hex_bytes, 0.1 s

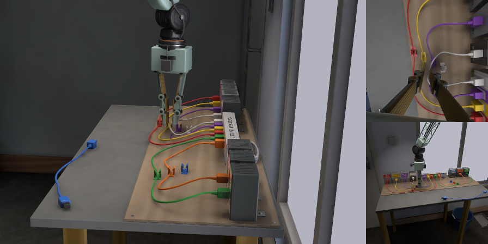R -29 473 1747, 0 100 0, 96 0 -28, 20. Base. Camera 1330, 1 27 96, 100 -3 0

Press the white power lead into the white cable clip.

800800800800800800A96800800800
